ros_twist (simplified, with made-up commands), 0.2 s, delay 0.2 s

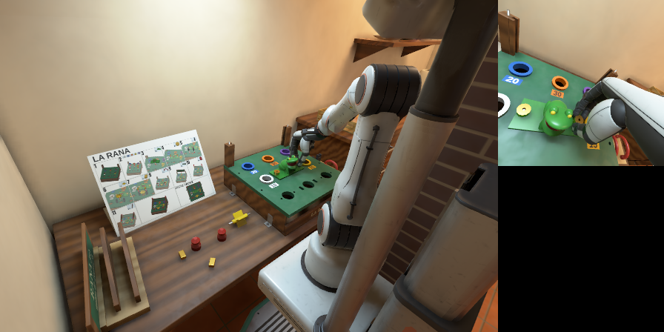R 462 -291 144, 5 5 -100, 95 -32 3, 15, tips 20 47 176, 34 80 178, 9 84 178, -14 60 79, -31 59 72. Base. Camera -142 527 705, 64 -56 -52, -63 -77 5

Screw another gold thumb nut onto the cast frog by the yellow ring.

twist: {linear: {x: 0.003, y: 0.001, z: -0.011}, angular: {x: 0.00, y: 0.00, z: 0.00}}
gripper: {position: 0.015}
thumb: {thumb_x: -0.019, thumb_y: -0.127, thumb_z: 0.042}
index: {index_x: 0.016, index_y: 0.075, index_z: 0.026}
middle: {middle_x: 0.002, middle_y: 0.049, middle_z: 0.019}
ring: {ring_x: 0.000, ring_y: 0.000, ring_z: 0.000}
little: {little_x: 0.000, little_y: 0.000, little_z: 0.000}
cmd_vel: {linear: {x: 0.000, y: 0.000}, angular: {z: 0.00}}
